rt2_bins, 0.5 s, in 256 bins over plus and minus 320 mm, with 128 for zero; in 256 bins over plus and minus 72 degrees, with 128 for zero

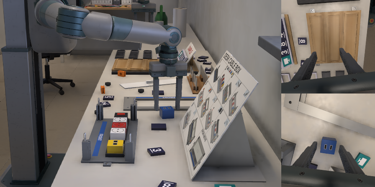R 556 -515 41, -1 0 -100, 97 23 -1, 68. L 445 337 178, 0 0 -100, -99 -11 0, 70. Base. Camera 510 -2032 533, -3 96 -28, 100 3 0

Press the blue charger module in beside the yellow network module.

0 128 128 126 128 128 128 120 128 128 128 128 128 128 116 128 128 128
